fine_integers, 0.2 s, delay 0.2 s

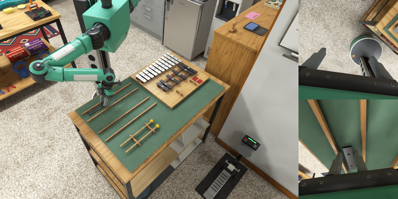R 221 -519 41, -18 -34 -92, 88 -47 0, 31. L 402 397 311, 0 0 -100, 0 -100 0, 110. Base. Camera 788 -1220 1054, -22 62 -76, 94 33 0
22052,-51867,4078,24851,14942,-4907,3081,40190,39692,31100,31408,6,-61,11000,0,0,0

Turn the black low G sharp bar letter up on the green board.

22087,-51993,3283,24866,14962,-4888,3081,40236,39693,31087,31406,9,-51,11000,0,-1,2
